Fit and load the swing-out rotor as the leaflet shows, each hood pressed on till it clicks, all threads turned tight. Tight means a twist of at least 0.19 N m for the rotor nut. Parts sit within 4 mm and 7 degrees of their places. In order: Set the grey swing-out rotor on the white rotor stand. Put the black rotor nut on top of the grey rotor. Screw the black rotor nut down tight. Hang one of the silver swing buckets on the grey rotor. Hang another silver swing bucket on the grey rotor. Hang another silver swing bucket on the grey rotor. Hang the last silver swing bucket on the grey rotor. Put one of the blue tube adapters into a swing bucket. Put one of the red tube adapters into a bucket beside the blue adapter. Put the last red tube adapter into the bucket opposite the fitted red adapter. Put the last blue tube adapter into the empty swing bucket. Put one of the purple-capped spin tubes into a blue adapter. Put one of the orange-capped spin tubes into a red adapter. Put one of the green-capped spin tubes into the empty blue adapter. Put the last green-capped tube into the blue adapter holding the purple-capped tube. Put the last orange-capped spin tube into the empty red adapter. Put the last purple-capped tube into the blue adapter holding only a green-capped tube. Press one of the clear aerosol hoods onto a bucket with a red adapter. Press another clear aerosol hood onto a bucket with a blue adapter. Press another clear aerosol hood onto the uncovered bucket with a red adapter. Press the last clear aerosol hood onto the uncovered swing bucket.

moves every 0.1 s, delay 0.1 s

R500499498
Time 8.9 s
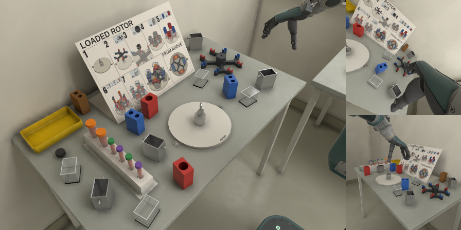C545 R597629472499600500429499571096t515488623i521606624m504606625r487607622l472604602e696569440

hold
Ri501500500r500489501l500498501
Ri502500500m501500500r500458494l502476507
Rm502500500r502436467l506446496
Rm502500500r503448447l507438468
Ri501500500r502476456l504462454
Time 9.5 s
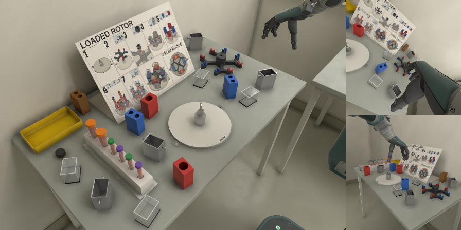C545 R597629472499600500429499571096t515488623i523605624m505606625r488564614l474578609e696569440

Rl502488462
Rl500500484
Rr500501495l501500494
R500500500r500500498
